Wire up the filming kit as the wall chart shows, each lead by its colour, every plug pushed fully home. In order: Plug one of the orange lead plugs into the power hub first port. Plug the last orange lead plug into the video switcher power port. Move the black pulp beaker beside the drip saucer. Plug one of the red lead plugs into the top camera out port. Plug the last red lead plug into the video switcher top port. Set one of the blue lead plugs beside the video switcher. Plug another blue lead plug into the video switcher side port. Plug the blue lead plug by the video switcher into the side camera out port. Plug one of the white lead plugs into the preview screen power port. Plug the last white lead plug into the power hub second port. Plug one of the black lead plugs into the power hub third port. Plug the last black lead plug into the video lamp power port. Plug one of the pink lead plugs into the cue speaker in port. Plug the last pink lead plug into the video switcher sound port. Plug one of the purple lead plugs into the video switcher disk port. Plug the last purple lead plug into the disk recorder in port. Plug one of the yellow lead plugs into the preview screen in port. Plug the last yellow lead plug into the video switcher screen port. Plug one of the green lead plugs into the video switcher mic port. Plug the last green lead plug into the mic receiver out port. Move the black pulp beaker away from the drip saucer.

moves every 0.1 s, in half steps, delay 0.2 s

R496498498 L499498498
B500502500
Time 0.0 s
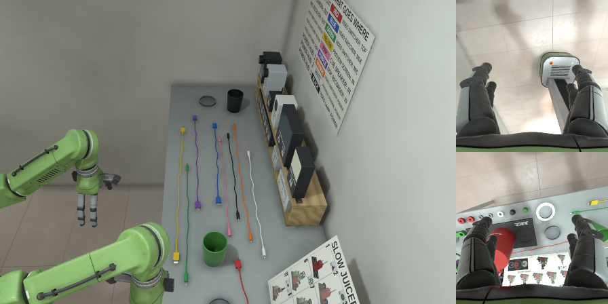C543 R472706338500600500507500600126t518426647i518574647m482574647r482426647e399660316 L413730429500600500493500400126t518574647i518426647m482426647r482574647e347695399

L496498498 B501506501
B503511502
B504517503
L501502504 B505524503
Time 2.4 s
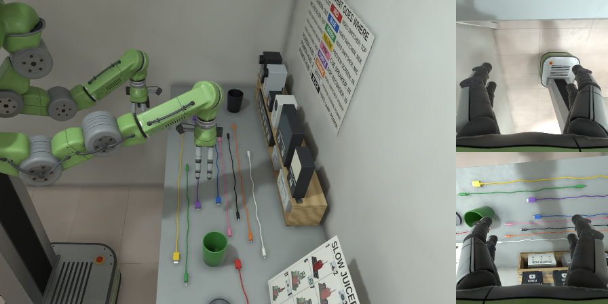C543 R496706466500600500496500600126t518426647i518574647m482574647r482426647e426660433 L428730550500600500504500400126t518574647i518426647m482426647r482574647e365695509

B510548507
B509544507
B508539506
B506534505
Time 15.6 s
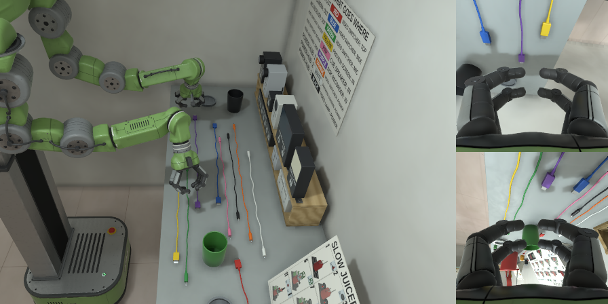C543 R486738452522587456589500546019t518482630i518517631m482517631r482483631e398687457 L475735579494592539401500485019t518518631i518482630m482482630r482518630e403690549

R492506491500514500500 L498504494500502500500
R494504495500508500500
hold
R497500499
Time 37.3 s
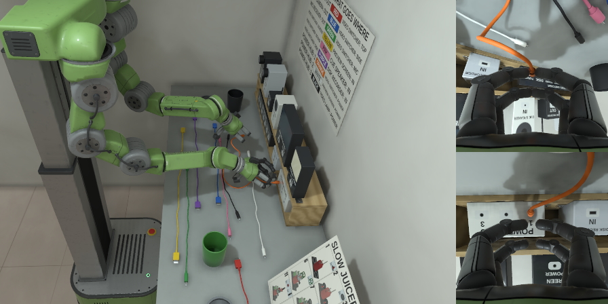C543 R563749489590543509489500599010t519487630i518513631m482514631r482486631e437701456 L536742540555576535447499585006t519511630i518489630m482494629r482506629e429704542

R467472508495488532500 L561546536502534492500t500488491i502519487m500518487r500483487
R474480508494488531500 L549538554504532488500t500486490i502521485m500520485r500480485
R478484507493490529500 L524526564503530483500t500485489i502523483m500522483r500478483
R482488505495492525500 L492510559503528476500i502523483
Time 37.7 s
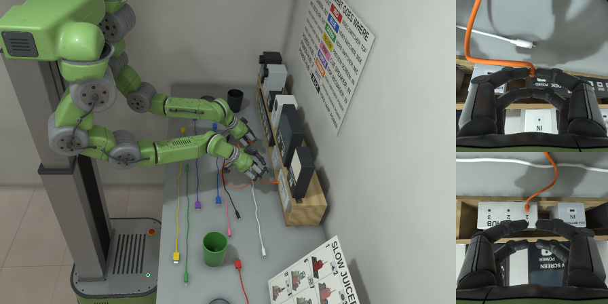C543 R553742490578561514483500598010t518487631i518513631m482514631r482487631e433692454 L547751543564574521469500595006t518511630i518489630m482494629r482506629e432706544

R486490505496492519500 L472500548502522474500t501483489i502525483r500478484
R489494502497494514500 L491506533502514482500i502525483m500522484
R493496500498498508500 L525516519502508489500t500485490i502523484m500520486r500480486
L534518508t500487491i502521486m500518488r500482488
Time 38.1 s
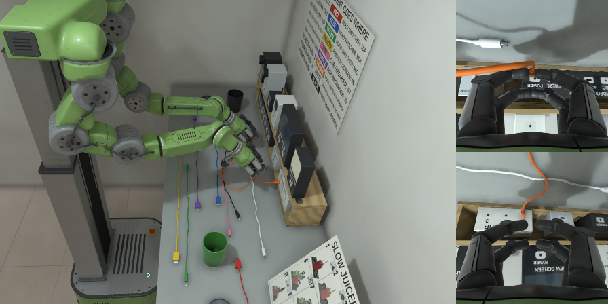C543 R549740492565574516476500597010t518487631i518513631m482514631r482487631e435688455 L549755555576564508489500599006t518511630i518489630m482495629r482505628e424709548

L526514502t500486490i502522485m500519487r500481487
Li502521485m500518487r500482487
Lt500490494i502516490m500513492r500487492
Lt500492495i502513492m500510494r500490494
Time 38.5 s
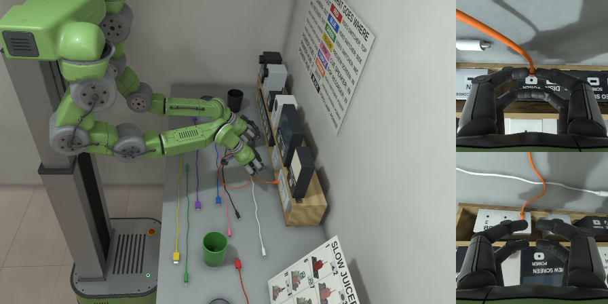C543 R549740492562576516475500597010t518487631i518513631m482514631r482487631e437687455 L554758557580560506492500600006t518510631i518488631m482495629r482505629e428709549

Li502513492
Li502513492
Li502513492
Li502513492
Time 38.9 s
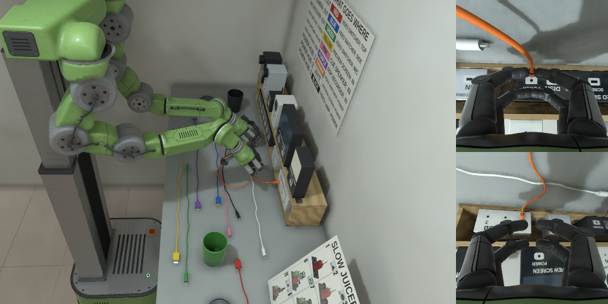C543 R548740492562576516475500597010t518487631i518513631m482514631r482487631e437687455 L554758557580560506492500600006t518510631i518488631m482494630r482505629e428709549

Li502513492
L500498500i502513492m500511493
L504494499i502514492
L513492501500502500500i502514492
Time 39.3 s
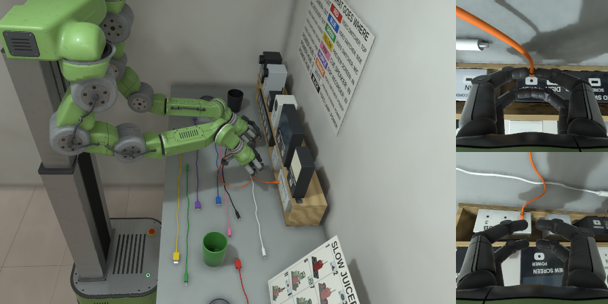C543 R548740492562576516475500597010t518487631i518513631m482514631r482487631e437687455 L555758557580560506492500600006t518511631i518488631m482494630r482505629e428709549

L521490503500504500500i502514492
L527490504500504500500i502514492
L523492501i502514492
L516496501i502514492
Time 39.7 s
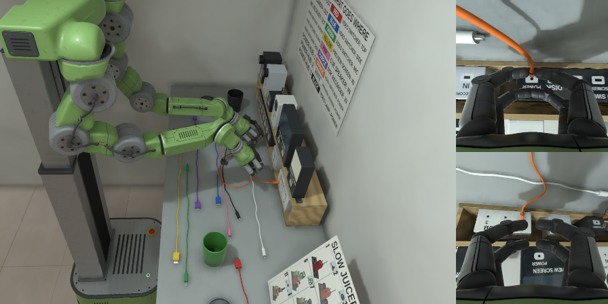C543 R548740492562576516475500597010t518487631i518513631m482514631r482487631e437687455 L557757557580560505494500600006t518511631i518489631m482494630r482505629e431709549

Li501514492
L500496500i501514492
Li501514492
Li501514492
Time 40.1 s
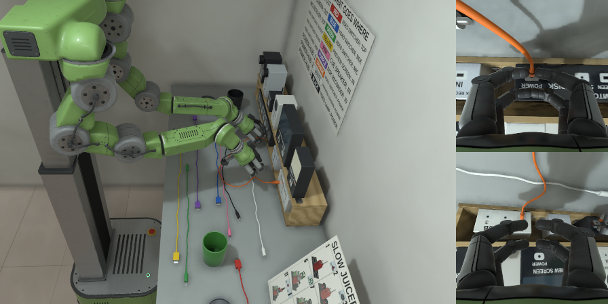C543 R548740492562576516475500597010t518487631i518513631m482514631r482487631e437687455 L561756558580560504495500600006t518511631i518489631m482494630r482505629e435708549

Li501514492
Li501514492
Li501514492
L502498499i501514492
L504498499i501514492
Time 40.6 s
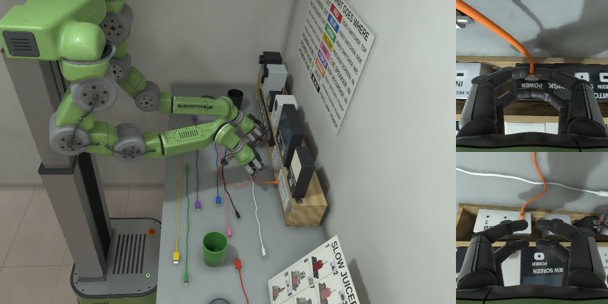C543 R548740492562576516475500597010t518487631i518513631m482514631r482487631e437687455 L561756558580560504495500600006t518511631i518489631m482494630r482505629e435708549

L507498500
L507498500
L507498500
L509496499501502497500t500491494i501515491m500513492r500488493
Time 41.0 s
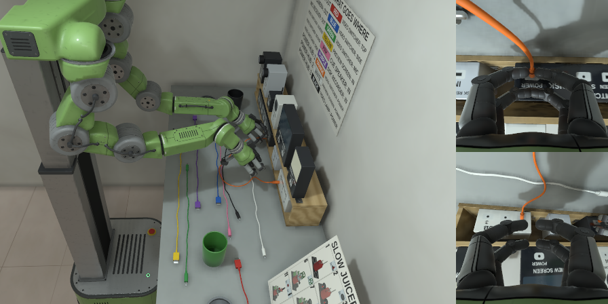C543 R548740492562576516475500597010t518487631i518513631m482514631r482487631e437687455 L563756558580560504495500600006t518511631i518488631m482494630r482505629e436707549

L507496500500502486500t500489493i501518489m500515490r500485491
L504496499501500473500t500487491i501520486m500518487r500483488
L502494499502500467500t501486490i501523484m500520485r500481486
L502490499502500467500t501484489i501525482m500522483r500479484
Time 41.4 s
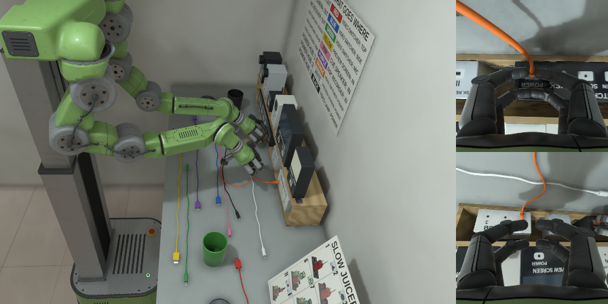C543 R548740492563576516475500597010t518487631i518513631m482514631r482487631e437687455 L564756558583555504495500600006t518511630i518488631m482494630r482505629e436708550

L506490501501500477500t500482487i501527479m500524480r500477481
L507492500
hold
Li501527480m500524481
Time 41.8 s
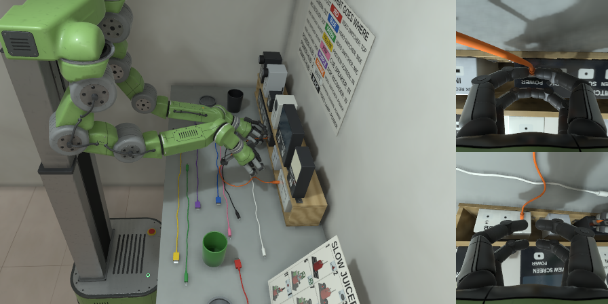C543 R548740492563576516475500597010t518487631i518513631m482514631r482487631e437687455 L563756558591540504495500600006t518510630i518488630m482495629r482505629e432710549

hold
L509490499
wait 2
L512488499
L514488500
L516486499
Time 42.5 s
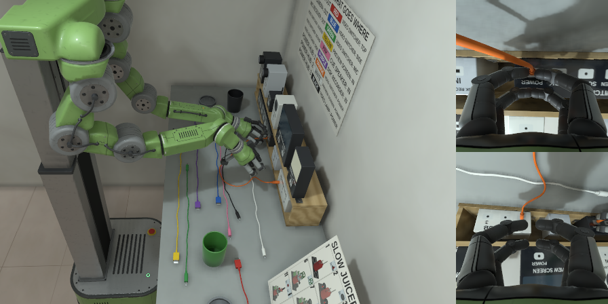C543 R548740492562576516475500597010t518487631i518513631m482514631r482487631e437687455 L563756558591540504495500600006t517510630i518488630m482495629r482505629e432710549

L517486500
L519486499
L519488499
hold
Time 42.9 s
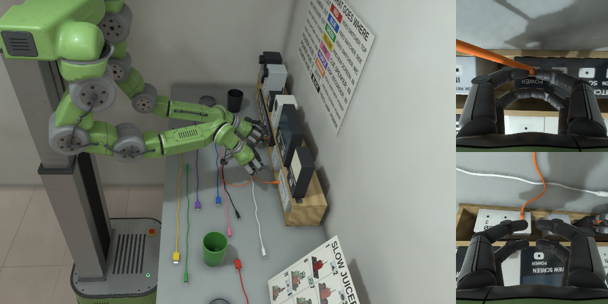C543 R548740492563576516475500597010t518487631i518513631m482514631r482487631e437687455 L564755558591541504495500600006t517510630i518488630m482495629r482505629e433710549

hold
hold
L504492499t501487492i500522486m500519487r500481487
L499492498t500495497i500508496m500507496r500493496
L497492499t500501500i500501500m500501500r500500501
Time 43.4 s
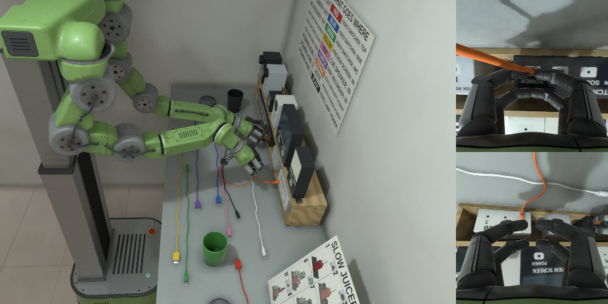C543 R548740492563576516475500597010t518487631i518513631m482514631r482487631e437687455 L565755558591540504495500600006t517510630i518488630m482495629r482505629e433710549

Lt500501499i500499500m500499500r500501500
L499494498t500502499i500498500m500499499r500502499
Lt500502500i500497500m500498499r500501499
Lt500502500i500498500
